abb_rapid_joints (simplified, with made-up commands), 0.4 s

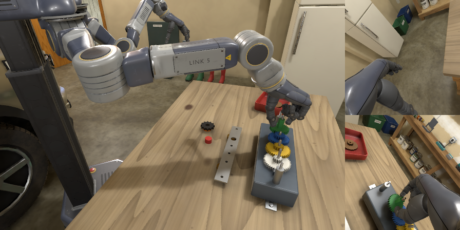R joints 71 86 -82 56 84 -54 -4, 578 -574 110, 4 -1 -100, 98 -22 4, 14, tips 15 27 124, 15 68 125, 7 44 67, -10 41 60, -22 40 54. L joints -47 70 51 99 -49 -98 -28, 542 133 186, 0 0 -100, -100 0 0, 96, tips 15 12 123, 21 -106 124, 4 -106 125, -13 -107 122, -28 -104 102. Torso joints 536. Base. Camera 174 -912 429, 25 81 -53, 95 -32 -5
T_ROB_R: MoveAbsJ [71.0,85.7,-82.3,56.3,84.1,-54.3,-3.5], v10, fine, tool0;
T_ROB_R: g_MoveTo 13.9;
T_ROB_R: Set_thumb [15.2,26.8,123.7];
T_ROB_R: Set_index [15.4,67.7,124.9];
T_ROB_R: Set_middle [6.7,43.7,66.8];
T_ROB_R: Set_ring [-9.8,41.2,60.2];
T_ROB_R: Set_little [-22.0,40.5,54.3];
T_ROB_L: MoveAbsJ [-47.3,69.6,51.2,99.0,-49.2,-97.9,-28.4], v10, fine, tool0;
T_ROB_L: g_MoveTo 96.0;
T_ROB_L: Set_thumb [15.1,12.0,123.1];
T_ROB_L: Set_index [21.1,-105.7,124.2];
T_ROB_L: Set_middle [4.0,-106.2,125.3];
T_ROB_L: Set_ring [-12.5,-106.9,121.5];
T_ROB_L: Set_little [-28.1,-104.4,102.2];
Set_torso [535.5];
Set_base [0.0,0.0,0.0];

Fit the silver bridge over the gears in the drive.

T_ROB_R: MoveAbsJ [70.8,85.9,-82.1,56.0,84.1,-54.5,-3.6], v10, fine, tool0;
T_ROB_R: g_MoveTo 15.2;
T_ROB_R: Set_thumb [15.3,26.0,124.6];
T_ROB_R: Set_index [15.4,67.9,124.9];
T_ROB_R: Set_middle [6.2,42.9,73.0];
T_ROB_R: Set_ring [-9.8,41.2,64.2];
T_ROB_R: Set_little [-22.0,40.5,57.3];
Set_base [0.0,0.2,0.0];
